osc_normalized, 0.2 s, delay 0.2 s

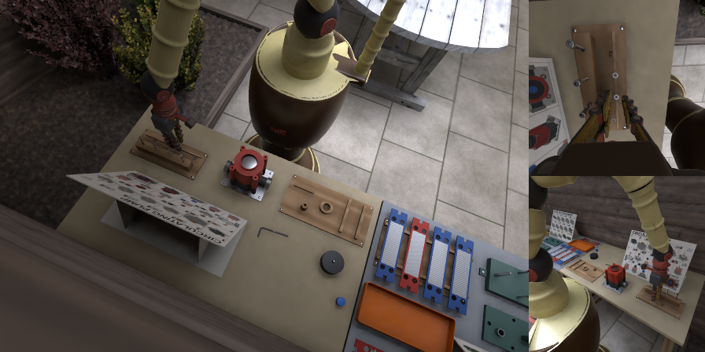R 425 -290 855, 1 0 -100, -100 0 -1, 20. Base. Camera 827 124 1756, -41 -9 -91, -39 92 8

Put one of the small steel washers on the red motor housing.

[0.000, 0.001, -0.002, 0.000, 0.000, 0.000, 0.69, 0.000, 0.000, 0.000]
